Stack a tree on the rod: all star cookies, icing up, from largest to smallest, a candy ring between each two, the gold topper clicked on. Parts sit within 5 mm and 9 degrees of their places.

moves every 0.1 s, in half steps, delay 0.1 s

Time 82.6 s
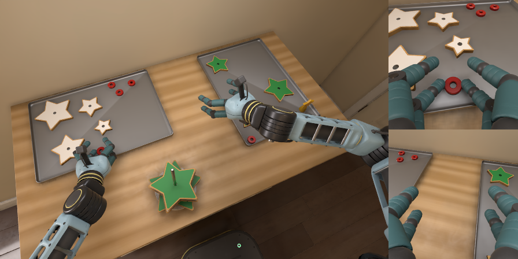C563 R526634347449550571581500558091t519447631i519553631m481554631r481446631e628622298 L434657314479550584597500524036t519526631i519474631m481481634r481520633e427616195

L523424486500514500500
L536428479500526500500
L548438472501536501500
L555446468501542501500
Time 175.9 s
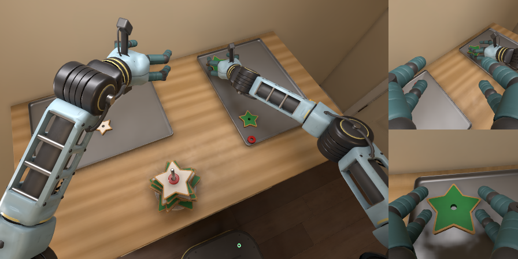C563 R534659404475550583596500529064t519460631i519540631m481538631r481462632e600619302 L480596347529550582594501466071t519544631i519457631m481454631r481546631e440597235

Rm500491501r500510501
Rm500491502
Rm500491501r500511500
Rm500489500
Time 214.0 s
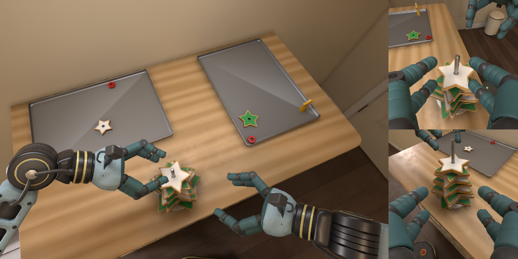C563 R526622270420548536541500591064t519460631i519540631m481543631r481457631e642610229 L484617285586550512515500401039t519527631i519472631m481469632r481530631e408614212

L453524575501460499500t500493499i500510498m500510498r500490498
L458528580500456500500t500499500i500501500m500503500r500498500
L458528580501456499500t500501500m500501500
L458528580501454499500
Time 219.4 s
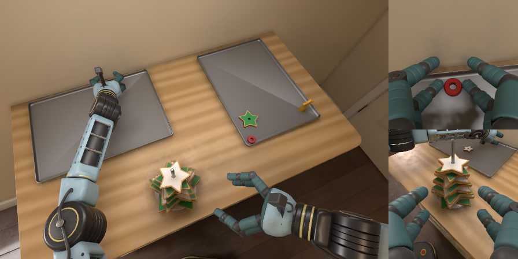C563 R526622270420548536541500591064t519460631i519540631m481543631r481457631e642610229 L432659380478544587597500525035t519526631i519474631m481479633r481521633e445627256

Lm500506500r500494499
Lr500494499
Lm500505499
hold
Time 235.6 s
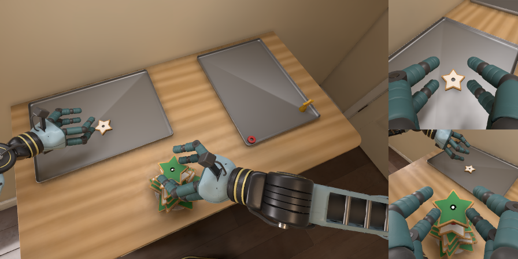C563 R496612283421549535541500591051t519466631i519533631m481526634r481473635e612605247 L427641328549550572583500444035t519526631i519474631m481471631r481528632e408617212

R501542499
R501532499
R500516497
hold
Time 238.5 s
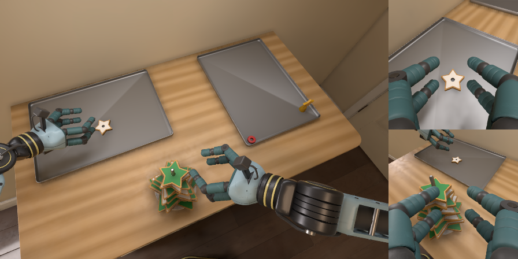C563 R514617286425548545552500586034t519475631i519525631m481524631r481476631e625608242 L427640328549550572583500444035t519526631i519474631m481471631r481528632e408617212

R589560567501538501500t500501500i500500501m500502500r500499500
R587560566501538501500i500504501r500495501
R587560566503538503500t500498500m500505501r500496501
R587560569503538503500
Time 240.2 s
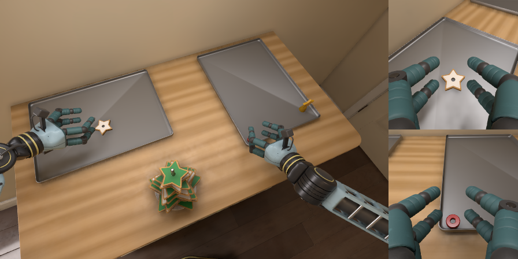C563 R558648323467544583593500537032t519476631i519524631m481524631r481476631e638627232 L427641328549550572583500444035t519526631i519474631m481471631r481528632e408617212

R500516503t500504500m500495500
R500518503t500504500i500495500m500495500r500505500
R500518503t500504500i500496500m500495500r500505500
R499518501t500504500i500496500m500495500
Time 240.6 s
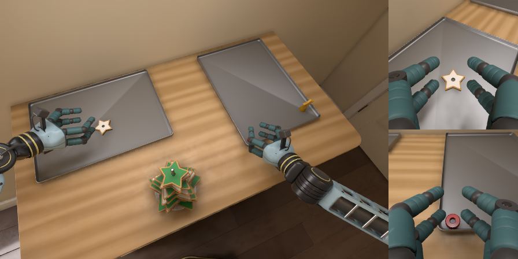C563 R557650323467544583593500537022t519481631i519519631m481518631r481481631e638628232 L427641328549550572583500444035t519526631i519474631m481471631r481528632e408617212

R499518501t500504500i500496500m500495500r500505500
R499516501t500504500i500496500m500495500r500505500e497500503
R500514500t500504500i500496500m500495500e497500503
R500512500t500504500i500496500m500495500r500505500
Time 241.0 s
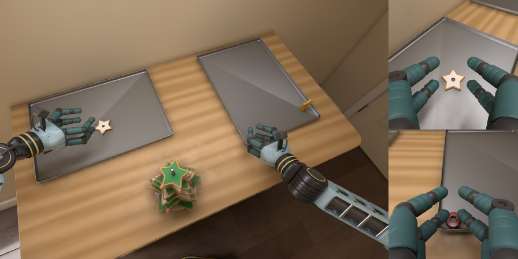C563 R557654324466544583593500537012t519486631i519514631m481512631r481488631e637630232 L427641328549550572583500444035t519526631i519474631m481471631r481528632e408617212

R501512499t500504500i500496500m500495500r500505500
R501512499t500504500i500496500m500495500r500505500
R501512499t500504500i500496500m500496500r500505500
R501510499t500504500i500496500m500497500
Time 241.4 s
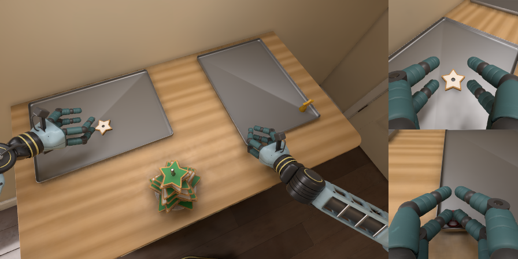C563 R557656324466544583593500537002t519491631i519509631m481507631r481492631e637630232 L427641328549550572583500444035t519526631i519474631m481471631r481528632e408617212

Rt500504500i500496500
R503504497t500503499i500495498m500493497r500506497
Rt500507496i500488494m500485493r500514493
Rt500503499i500494498m500492497r500507497
Ri500495498
Rt500502499i500496498m500494497
R506502506
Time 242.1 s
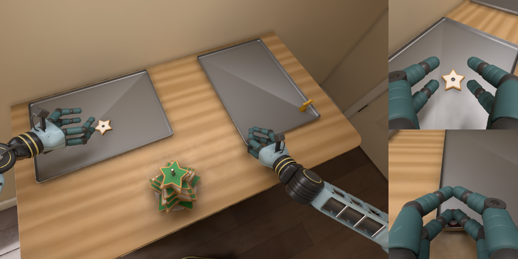C563 R557657324466544584593500538000t519494631i519506631m481506632r481494631e637631232 L427641328549550572583500444035t519526631i519474631m481471631r481528632e408617212

R508502514r500506498
R511502526t500502499
R512502533r500505497
R514502537m500494497
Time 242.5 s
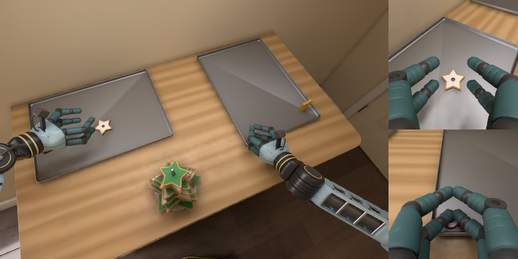C563 R558657327466544583593500537000t519494631i519506631m481506631r481494631e636631233 L427641328549550572583500444035t519526631i519474631m481471631r481528632e408617212

R514502537m500495497
R515502535m500495498r500505498
R514498531m500495498
R510498518t500502499i500496498
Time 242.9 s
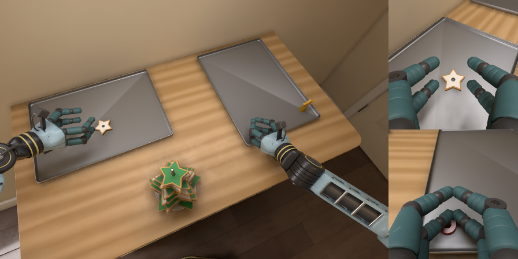C563 R560658334466544583593500538000t519494631i519506631m481506631r481494631e634630235 L427641328549550572583500444035t519526631i519474631m481471631r481528632e408617212

R506498509
Rm500495498
hold
Ri500497499
Rr500504498
Rm500496498
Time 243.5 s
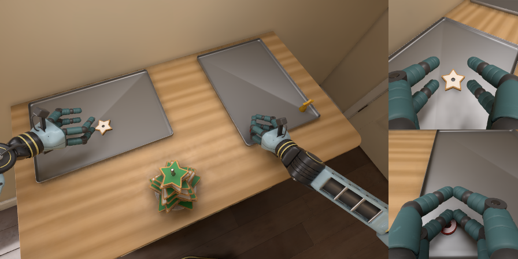C563 R561657336466544583593500537000t519493630i519507631m481506631r481494631e633629235 L427641328549550572583500444035t519526631i519474631m481471631r481528632e408617212

R503494497t500499500i500499499m500498499r500502499
R501486496t500491501i500508500m500508500r500492500
R501478496t500483501i500517501m500519501r500481501
R501478493t500482500i500519501m500521500r500479500
R500482492r500485500
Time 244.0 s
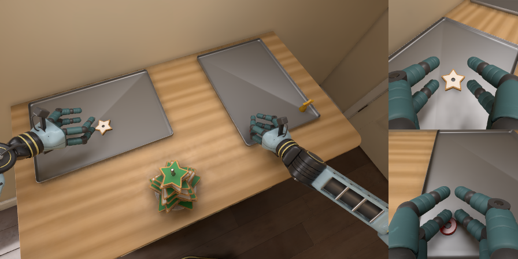C563 R561656336466544583593500537011t519485631i519513631m481513631r481487631e633629235 L427641328549550572583500444035t519526631i519474631m481471631r481528632e408617212

R500486489m500507500
R500488492m500502500r500498500
R501492493
hold
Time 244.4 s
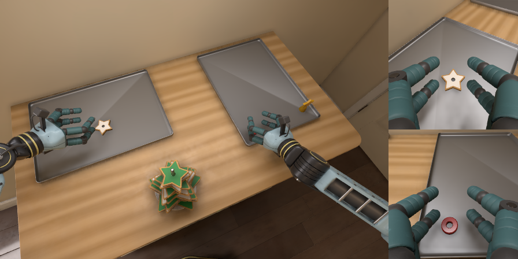C563 R561653335467544583593500537037t519473631i519526631m481527632r481473631e634627235 L427641328549550572583500444035t519526631i519474631m481471631r481528632e408617212

hold
Rr500501500
Rt500501501i500499500m500499500
R500502497500496500500
R499508493500490500500t500501500
R499516490500484500500
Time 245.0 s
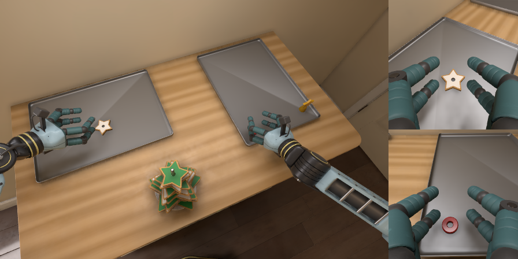C563 R560653334466544583593500538037t519474631i519526631m481527632r481473631e634627235 L427641328549550572583500444035t519526631i519474631m481471631r481528632e408617212

R500520489501482501500
R500522492501484501500
R500526492
R500522494500494500500
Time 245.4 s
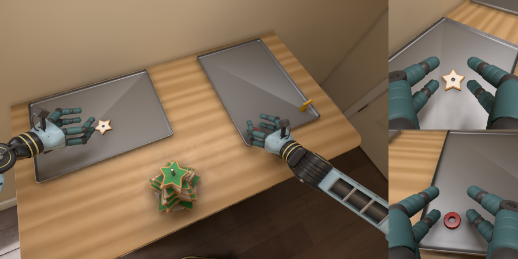C563 R560656333458543580588500547036t519474631i519526631m481526631r481473631e636627234 L427641328549550572583500444035t519526631i519474631m481471631r481528632e408617212

hold
hold
hold
hold
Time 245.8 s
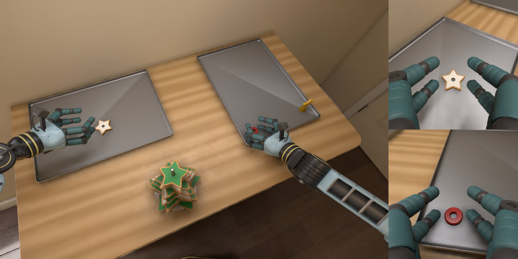C563 R560659332456544578587500549036t519474631i519526631m481526631r481473631e636628233 L427641328549550572583500444035t519526631i519474631m481471631r481528632e408617212

Rm500497501r500503501
hold
Rm500497501r500503501
Rm500496501r500504501
Rm500495500r500504500
Rm500495500r500505500
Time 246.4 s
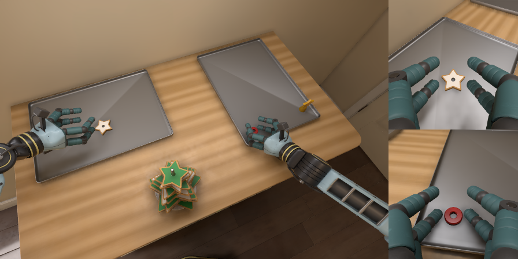C563 R560659333456544579587500549036t519474631i519526631m481524632r481476632e636628233 L427641328549550572583500444035t519526631i519474631m481471631r481528632e408617212

Rm500494499r500505500
Rm500494499r500505500
Rm500494499r500505500
Rr500506499
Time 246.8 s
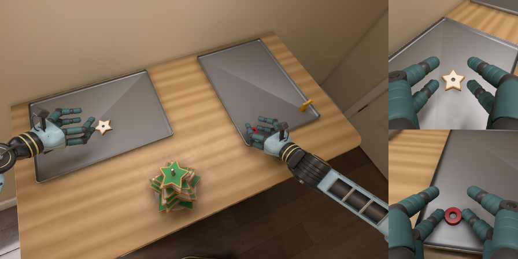C563 R560659332456544578587500549036t519474631i519526631m481520633r481480633e636628233 L427641328549550572583500444035t519526631i519474631m481471631r481528632e408617212

hold
hold
R501478499
R500456497e503470503
R493434490501498501500
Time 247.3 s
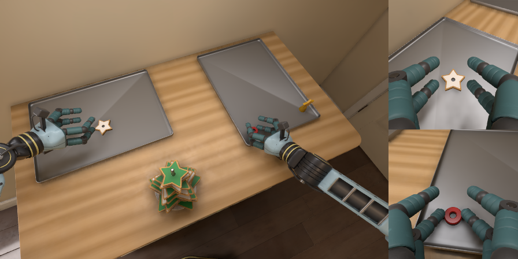C563 R560657333456544578587500549036t519474631i519526631m481519633r481480633e636628233 L427641328549550572583500444035t519526631i519474631m481471631r481528632e408617212

R480426480501494501500
R461428463500490500500
R440430447500484500500
R427436434500480500500
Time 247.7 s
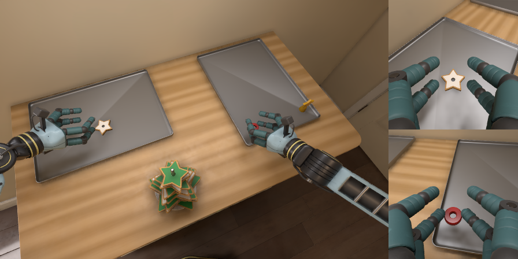C563 R556646330454543577586500551036t519474631i519526631m481519633r481480633e637621234 L427641328549550572583500444035t519526631i519474631m481471631r481528632e408617212

R421438432500480500500
R420438430500478500500
R420438430500478500500
R421438429500474500500e480460514
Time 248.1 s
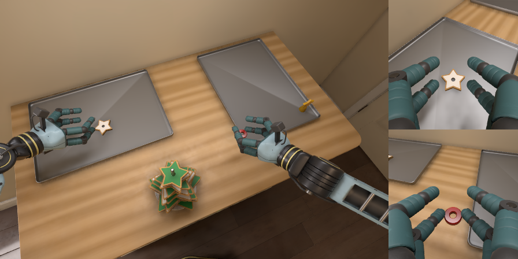C563 R541634317444543570578500562036t519474631i519526631m481519633r481480633e636617235 L427641328549550572583500444035t519526631i519474631m481471631r481528632e408617212

R423438430499474501500
R423438430499472501500
R421440432500470500500
R421440432500468500500
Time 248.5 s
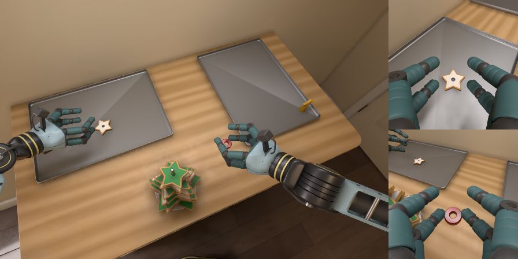C563 R528624306435544562569500573036t519474631i519526631m481519633r481480633e632610237 L427641328549550572583500444035t519526631i519474631m481471631r481528632e408617212

R421440432500466500500
R424440432500466500500
R427442434501468501500
R441452446500474503500
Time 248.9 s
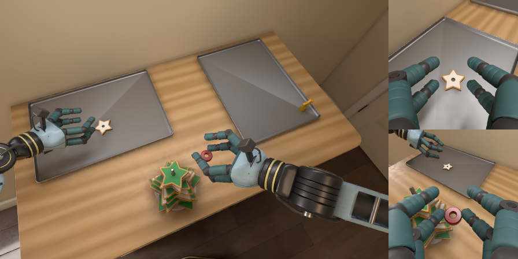C563 R512612292423544546551500586036t519474631i519526631m481519633r481480633e626604241 L427641328549550572583500444035t519526631i519474631m481471631r481528632e408617212

R456464459499480501500
R476478476
R490490487500494500500
hold
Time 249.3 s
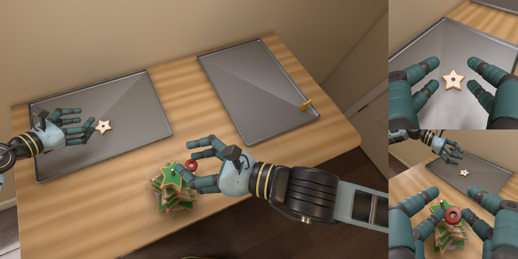C563 R504607285418544537541500591036t519474631i519526631m481519633r481480633e620602243 L427641328549550572583500444035t519526631i519474631m481471631r481528632e408617212

hold
hold
R482500496
R462500495497500500500
R451502493
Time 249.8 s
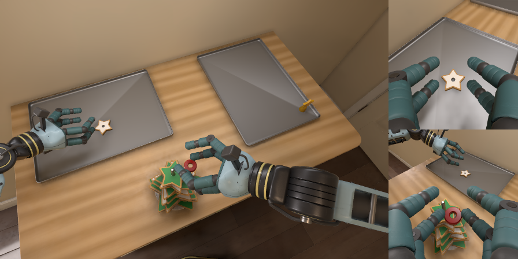C563 R503606285418544536541500591036t519474631i519526631m481519633r481480633e619602243 L427641328549550572583500444035t519526631i519474631m481471631r481528632e408617212

R455502494
R470504493
R484508496500500500500
R496512496
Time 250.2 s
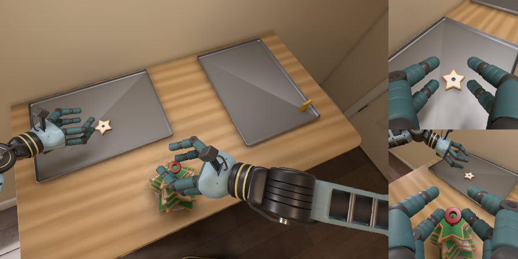C563 R495607284418545536541501591036t519474631i519526631m481519633r481480633e612601246 L427641328549550572583500444035t519526631i519474631m481471631r481528632e408617212

R500514497
R503516497
R503522497
R503532497
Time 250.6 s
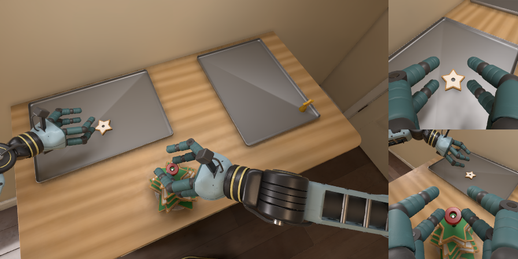C563 R494610284418545536540502591036t519474631i519526631m481519633r481480633e612601246 L427641328549550572583500444035t519526631i519474631m481471631r481528632e408617212

R501542499
R501540499
R503530497
R501516496e500500500
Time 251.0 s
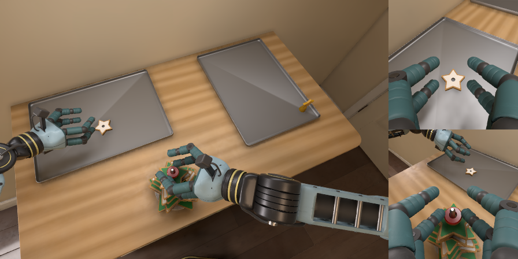C563 R494616284418545536540502591036t519474631i519526631m481519633r481480633e613604247 L427641328549550572583500444035t519526631i519474631m481471631r481528632e408617212

hold
hold
hold
hold
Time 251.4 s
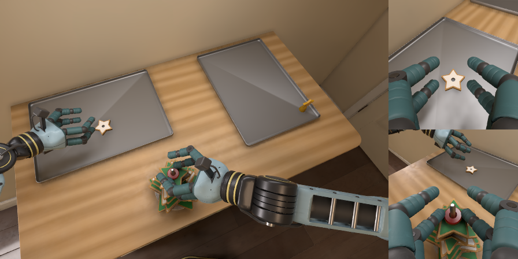C563 R494618284418545536541502591036t519474631i519526631m481519633r481480633e613604246 L427641328549550572583500444035t519526631i519474631m481471631r481528632e408617212

Rm500505500r500495500
hold
hold
Rm500504499r500496499
Rm500503499r500497499
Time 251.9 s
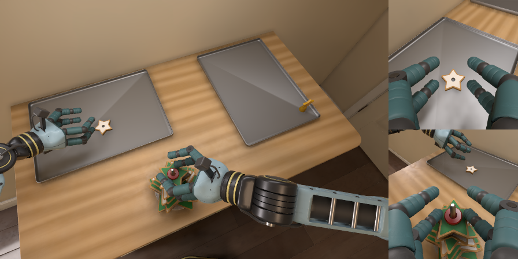C563 R494618284418545536541502591036t519474631i519526631m481524633r481476633e613604246 L427641328549550572583500444035t519526631i519474631m481471631r481528632e408617212

Rm500503499r500497499
Rm500502499r500498499
Rr500499499
Rr500500499
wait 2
R516486493 L510516507t500504500i500495500m500498500r500502500
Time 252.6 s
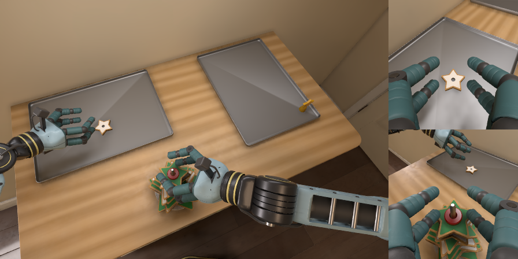C563 R494618284418545536541502591036t519474631i519526631m481527632r481473631e613604246 L427641328549550572583500444035t519526631i519474631m481471631r481528632e408617212

R533474485 L515534519
R562468478500504500500 L521546524t500504500
R588472478500508500500 L521542524
R599490498500520500500 L517528514
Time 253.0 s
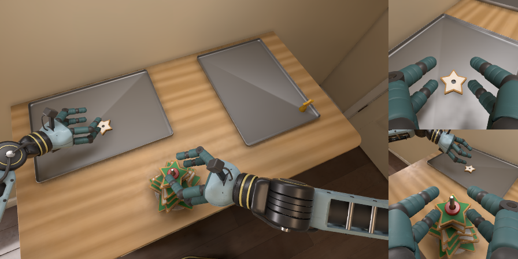C563 R501615282418545537542502591036t519474631i519526631m481527631r481473631e618603244 L429647331549550572583500444043t519530631i519470631m481470631r481530632e409619215

R600510522499530499500
R597524539499538499500
R596530546500542497500
R596530549500542497500
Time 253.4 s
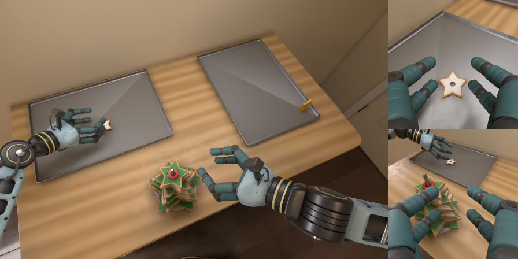C563 R518616286427545551557502582036t519474631i519526631m481527631r481473631e630604238 L431649333549550572583500444044t519530631i519470631m481470631r481530632e410621217

R597532550499544496500
R597532550497544497500
R596532549497544497500e526506478
R597530550499544499500
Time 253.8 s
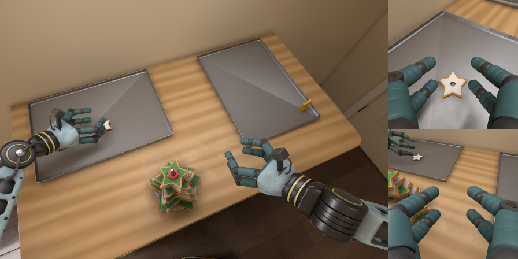C563 R536622296443547567577501564036t519474631i519526631m481527631r481473631e637607233 L431649333549550572583500444044t519530631i519470631m481470631r481530632e410621217

R597530550500542497500
R597532550500542497500
R596532549497544497500 L501498499
R596532549497544497500
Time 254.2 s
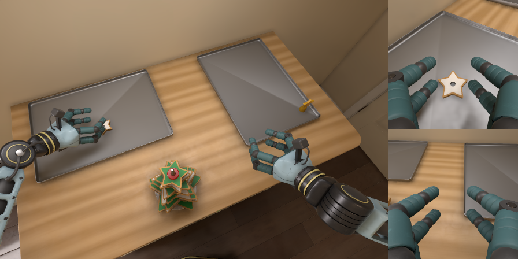C563 R553628306462548579591501542036t519474631i519526631m481527631r481473631e642609229 L431649333549550572583500444044t519530631i519470631m481470631r481530632e410620217

R592528547499542499500
R577524539499534499500
R558518527499526499500
R534510514
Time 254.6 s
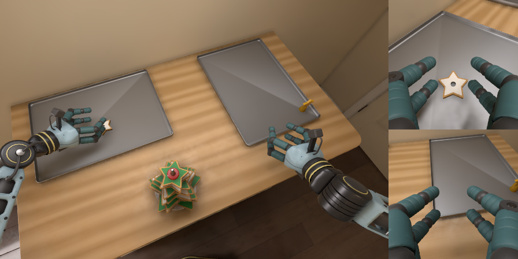C563 R568633314482550585598501520036t519474631i519526631m481527631r481473631e643611227 L431649333549550572583500444044t519530631i519470631m481470631r481530632e410620217

R516504504500508500500
hold
hold
hold
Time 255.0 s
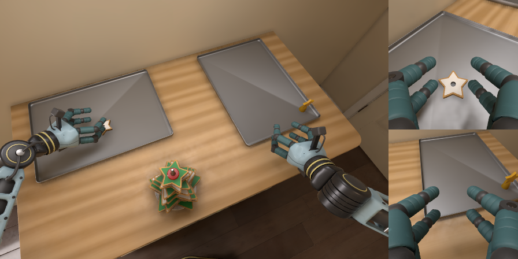C563 R571634316486550586599500515036t519474631i519526631m481527631r481473631e644612227 L431649333549550572583500444044t519530631i519470631m481470631r481530632e410620217

L504514501
L508528506
L508538509
L507536507
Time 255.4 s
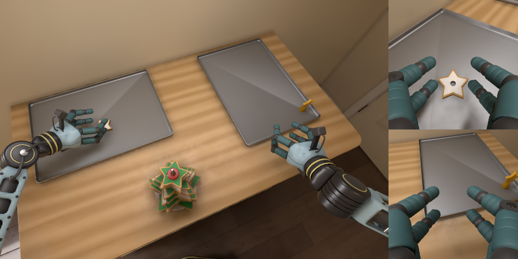C563 R571634315487550586599500515036t519474631i519526631m481527631r481473631e643612227 L431653334549550572583500444044t519530631i519470631m481470631r481530632e410621217

L506530503
L504524499
L503514497
hold
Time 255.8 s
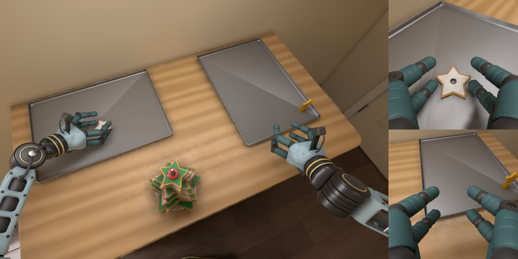C563 R571634316486550586599500515036t519474631i519526631m481527631r481473631e643612227 L432658335549550572583500444044t519530631i519470631m481470631r481530632e411623219

hold
hold
Lm500508500r500493500
Lm500507501r500492501
Lm500507501
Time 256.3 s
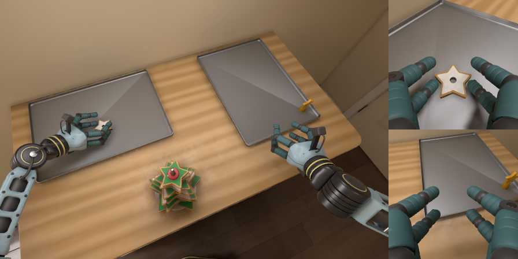C563 R571634316486550586599500515036t519474631i519526631m481527631r481473631e643612227 L432659335549550572583500444044t519530631i519470631m481473631r481527632e411623219

Lm500507501r500492501
Lm500507501r500492500
L501498499m500507501r500491500
Lm500509500r500490499
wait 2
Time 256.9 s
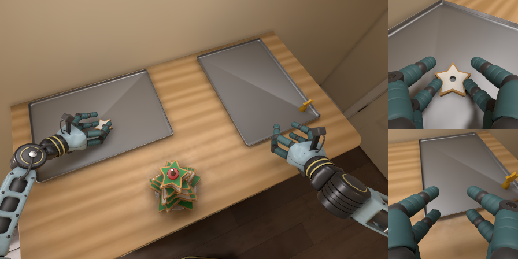C563 R571634315486550586599500515036t519474631i519526631m481527631r481473631e643612228 L432659334549550572583500444044t519530631i519470631m481476634r481523634e411623219

L501478499
L503456497
R501498499 L509436492500504500500
L519426482500508500500
